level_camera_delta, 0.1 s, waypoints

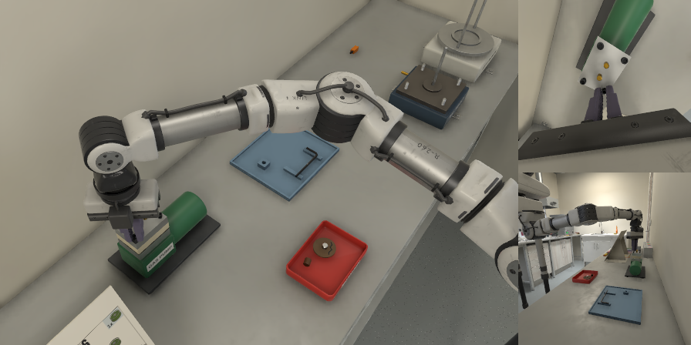R -203 720 484, 1 100 0, 100 -1 7, 8. Base. Camera 866, 2 75 66, 100 -3 0

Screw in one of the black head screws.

R500499501502612501492 B500500500
